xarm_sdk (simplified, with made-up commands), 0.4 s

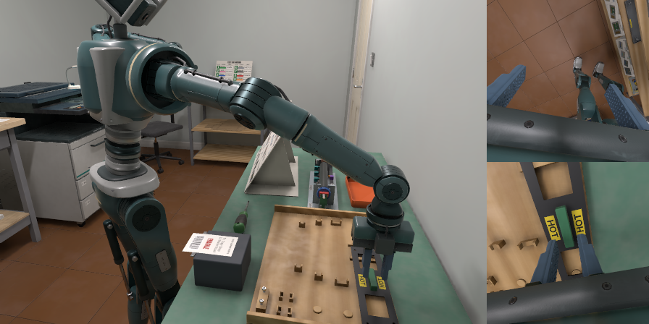R 244 -751 55, 2 1 -100, 64 -77 0, 27. L 367 327 270, 0 0 -100, 0 -100 0, 110. Base. Camera -343 -1042 532, 58 73 -35, 78 -62 -1
right.set_servo_cartesian([243.7, -751.4, 55.0, -179.9, -1.2, 40.0])
right.set_gripper_position(209)
left.set_servo_cartesian([367.1, 327.4, 270.2, 179.9, -0.1, 0.0])
left.set_gripper_position(850)
base.move(0.0, 0.0, 0.0)

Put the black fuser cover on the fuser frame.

right.set_servo_cartesian([243.2, -751.8, 51.5, -180.0, -1.2, 39.8])
left.set_servo_cartesian([367.2, 327.6, 270.4, 179.9, -0.1, 0.0])
base.move(0.1, 0.1, 0.0)
